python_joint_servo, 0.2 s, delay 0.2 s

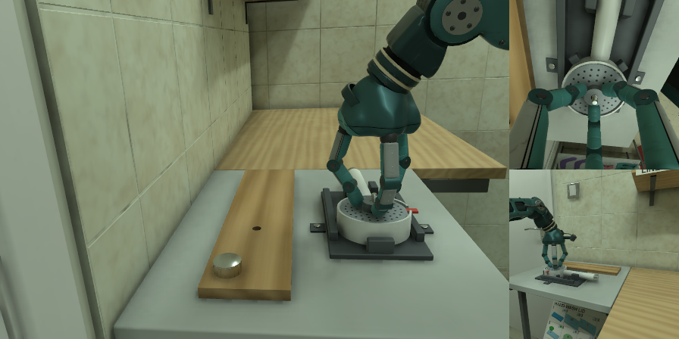R joints -14 -9 111 -15 -64 -157, 386 50 856, 0 0 -100, -99 12 0, 25, tips 0 -20 152, 18 10 152, -18 11 152. Torso joints 778. Base. Camera 358 556 1064, 34 -89 -31, -94 -35 -4
arm.servo_j([-0.243, -0.164, 1.931, -0.259, -1.112, -2.737])
arm.gripper.move(0.025)
arm.move_thumb(0.000, -0.020, 0.152)
arm.move_index(0.018, 0.010, 0.152)
arm.move_middle(-0.018, 0.011, 0.152)
torso.move(0.778)
base.move(0.000, 0.000, 0.000)

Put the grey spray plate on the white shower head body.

arm.servo_j([-0.243, -0.164, 1.942, -0.257, -1.123, -2.740])
arm.gripper.move(0.035)
arm.move_thumb(0.000, -0.027, 0.152)
arm.move_index(0.023, 0.014, 0.152)
arm.move_middle(-0.023, 0.013, 0.152)
